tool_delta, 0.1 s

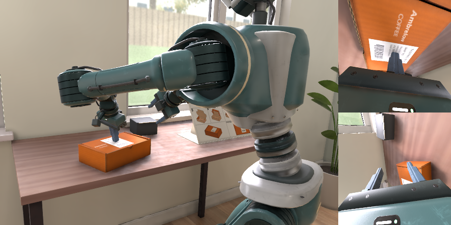R -50 235 1089, -50 58 65, 47 81 -35, 66. L -202 325 1013, 9 93 36, -81 -15 57, 0. Base. Camera 410, 1 20 98, 100 -4 0

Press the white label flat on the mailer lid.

R499499503500500500500 L504498509501501500501
